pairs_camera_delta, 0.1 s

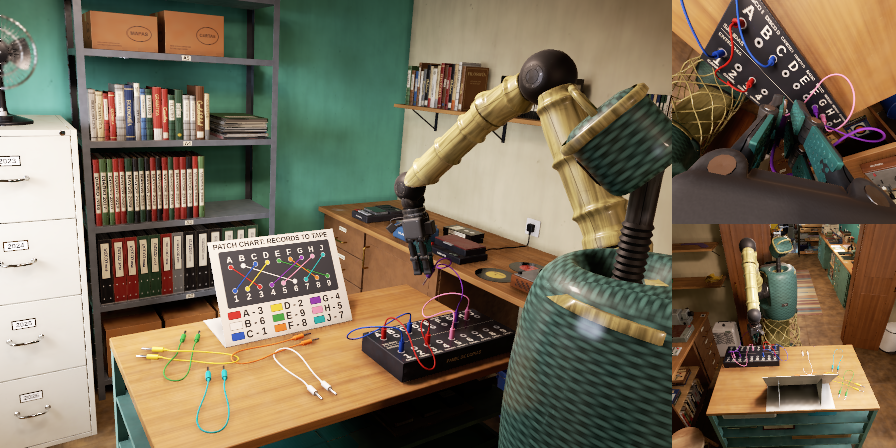R 247 122 1563, 18 97 13, 46 -20 86, 12. Camera 1575, 5 -96 -26

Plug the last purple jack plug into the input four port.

position x=+14 y=+26 z=-35 rotation rx=-6.2 ry=+3.8 rz=-10.5 grip=-12
